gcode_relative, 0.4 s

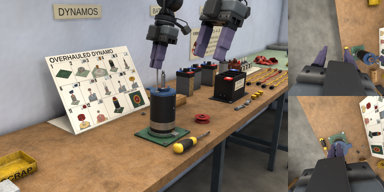R 381 20 258, 21 17 -96, 61 -79 0, 8. L 265 239 327, 31 18 -94, 50 -87 0, 56. Base. Camera 424 893 427, 0 -95 -30, -100 1 -1

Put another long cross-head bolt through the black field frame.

T1 G91 G1 X0.3 Y-0.5 Z-11.3 A0.0 B0.0 C0.0 S0.0
